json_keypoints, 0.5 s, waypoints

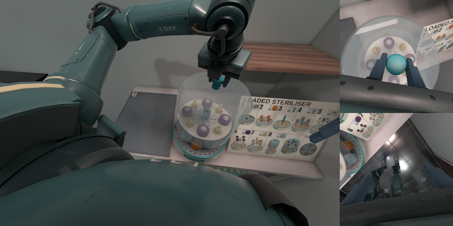R 404 -213 357, 0 0 -100, 0 -100 0, 110. L 451 112 386, 50 0 -86, -1 -100 0, 38. Base. Head 36 49. Camera 93 46 595, 53 39 -75, 59 -80 0
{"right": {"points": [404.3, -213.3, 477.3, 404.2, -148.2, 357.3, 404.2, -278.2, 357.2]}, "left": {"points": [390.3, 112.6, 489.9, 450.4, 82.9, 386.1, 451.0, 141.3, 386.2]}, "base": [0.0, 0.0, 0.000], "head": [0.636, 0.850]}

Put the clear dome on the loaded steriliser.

{"right": {"points": [404.2, -213.5, 477.4, 404.1, -148.4, 357.4, 404.1, -278.4, 357.3]}, "left": {"points": [389.9, 112.2, 419.8, 449.5, 87.2, 315.7, 450.1, 136.6, 315.9]}}
